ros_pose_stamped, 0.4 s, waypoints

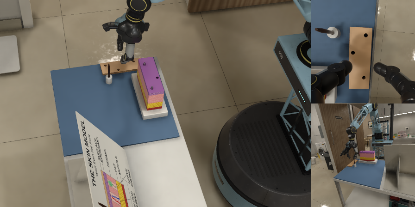R 770 -160 907, 19 -5 -98, 3 -100 6, 38, tips 0 -32 176, 30 124 157, 0 29 178, -30 124 157. Camera 1026 1064 2237, -19 -58 -79, -97 22 7
pose: {position: {x: 0.7697, y: -0.1598, z: 0.9069}, orientation: {x: 0.995, y: 0.016, z: 0.096, w: 0.027}}
gripper: {position: 0.0378}
thumb: {thumb_x: 0.0000, thumb_y: -0.0318, thumb_z: 0.1761}
index: {index_x: 0.0303, index_y: 0.1242, index_z: 0.1573}
middle: {middle_x: 0.0000, middle_y: 0.0293, middle_z: 0.1782}
ring: {ring_x: -0.0303, ring_y: 0.1243, ring_z: 0.1570}

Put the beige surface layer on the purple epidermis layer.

pose: {position: {x: 0.7692, y: -0.1599, z: 0.8636}, orientation: {x: 1.000, y: 0.018, z: 0.005, w: 0.009}}
gripper: {position: 0.0381}
thumb: {thumb_x: 0.0000, thumb_y: -0.0316, thumb_z: 0.1762}
index: {index_x: 0.0303, index_y: 0.1244, index_z: 0.1570}
middle: {middle_x: 0.0000, middle_y: 0.0293, middle_z: 0.1781}
ring: {ring_x: -0.0303, ring_y: 0.1237, ring_z: 0.1569}
